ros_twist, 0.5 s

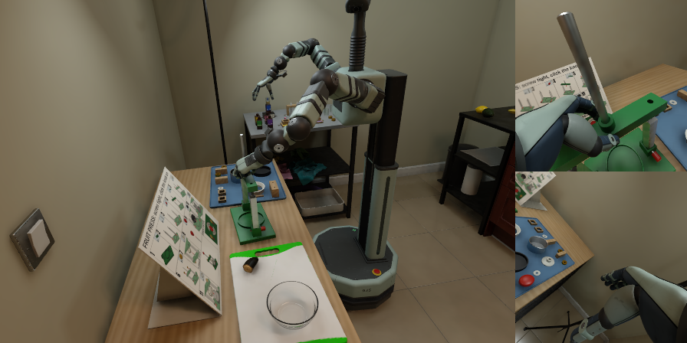R 465 -232 1158, 6 10 -99, 98 17 8, 81, tips 13 -10 103, 18 89 104, 3 90 105, -11 90 102. L 577 454 1058, 9 -51 -85, -98 -19 2, 26, tips 14 -18 104, 21 -57 105, 8 -56 105, -8 -36 47. Base. Camera 542 1376 1529, -1 -89 -45, -100 4 -7

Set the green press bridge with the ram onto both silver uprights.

right_twist: {linear: {x: 0.000, y: 0.000, z: 0.000}, angular: {x: 0.00, y: 0.00, z: 0.00}}
right_gripper: {position: 0.081}
right_thumb: {thumb_x: 0.000, thumb_y: 0.000, thumb_z: 0.000}
right_index: {index_x: 0.000, index_y: 0.000, index_z: 0.000}
right_middle: {middle_x: 0.000, middle_y: 0.000, middle_z: 0.000}
right_ring: {ring_x: 0.000, ring_y: 0.000, ring_z: 0.000}
left_twist: {linear: {x: 0.001, y: 0.000, z: -0.010}, angular: {x: 0.00, y: 0.00, z: 0.00}}
left_gripper: {position: 0.011}
left_thumb: {thumb_x: 0.000, thumb_y: 0.000, thumb_z: 0.000}
left_index: {index_x: 0.000, index_y: 0.000, index_z: 0.000}
left_middle: {middle_x: 0.000, middle_y: 0.000, middle_z: 0.000}
left_ring: {ring_x: 0.000, ring_y: 0.000, ring_z: 0.000}
cmd_vel: {linear: {x: 0.000, y: 0.000}, angular: {z: 0.000}}
